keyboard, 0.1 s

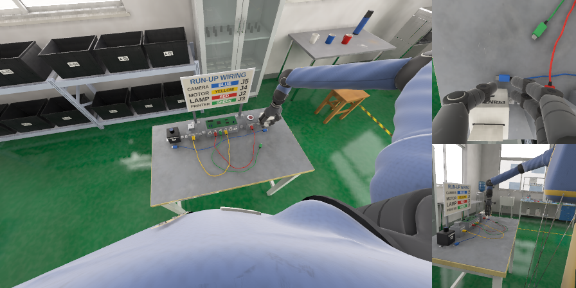R 367 808 670, 0 100 -1, -98 0 -17, 26, tips 0 -25 177, 15 23 178, -15 23 178. Camera 880, 0 85 53, 100 0 0

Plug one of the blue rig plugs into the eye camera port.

> d4 f4
